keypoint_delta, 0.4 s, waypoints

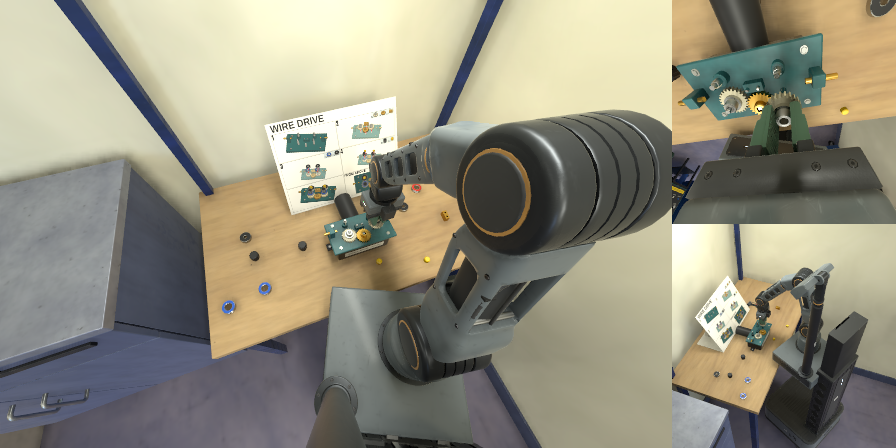R 116 569 357, 0 100 1, 94 0 33, 18. Base. Head 5 60. Camera 715, 0 86 51, 100 0 0

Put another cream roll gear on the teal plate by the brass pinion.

R499502501508499501492499496 B500500500
